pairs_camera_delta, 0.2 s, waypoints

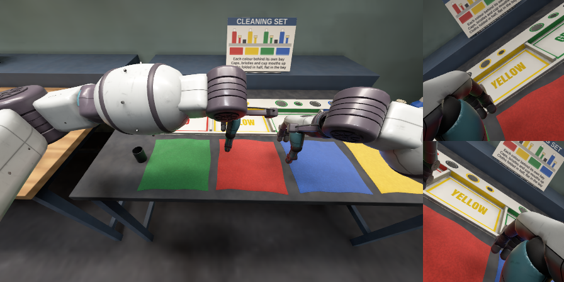R 260 22 529, 1 69 72, 8 -72 69, 76, tips 22 9 153, 30 107 155, 6 105 154. L 57 -17 533, 0 69 72, -6 72 -69, 75, tips 21 -9 154, 30 -104 155, 6 -105 155. Base. Head 0 46. Camera 502, 0 -70 -72

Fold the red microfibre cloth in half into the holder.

R: position x=-2 y=+5 z=+6 grip=-8 thumb thumb_x=+0 thumb_y=+4 thumb_z=+0 index index_x=+0 index_y=-5 index_z=+0 middle middle_x=+0 middle_y=-5 middle_z=+0 | L: position x=+1 y=+31 z=+13 rotation rx=+0.0 ry=+0.3 rz=+0.3 grip=-11 thumb thumb_x=+0 thumb_y=-7 thumb_z=+0 index index_x=+0 index_y=+4 index_z=+0 middle middle_x=+0 middle_y=+5 middle_z=+0 | base forward=+0 left=+0 turn_left=+0.0 | head pan=+0.1 tilt=+0.0
